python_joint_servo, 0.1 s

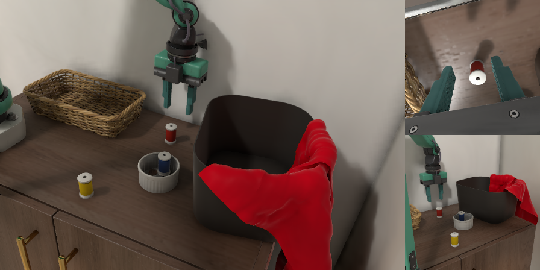R joints 8 25 108 46 -59, 432 -63 83, 0 0 -100, 78 -63 0, 47. Camera 232 -803 511, 28 78 -55, 96 -28 9
arm.servo_j([0.145, 0.437, 1.893, 0.811, -1.035])
arm.gripper.move(0.047)

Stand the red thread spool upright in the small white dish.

arm.servo_j([0.201, 0.427, 1.947, 0.767, -1.091])
arm.gripper.move(0.042)
